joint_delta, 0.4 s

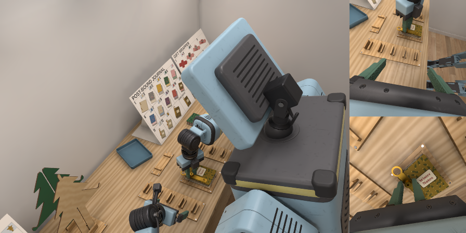R joints 69 33 -71 111 59 -97 101, 397 -129 49, -1 0 -100, -50 -87 0, 24. L joints 46 46 -41 124 -98 71 -36, 366 105 132, 0 -70 -71, -100 0 1, 110. Torso joints 472. Base. Camera 21 598 1056, 40 -66 -64, -89 -46 -7

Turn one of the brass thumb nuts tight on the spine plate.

R559513426498536548027500 L499500500499500499499500 B500500500
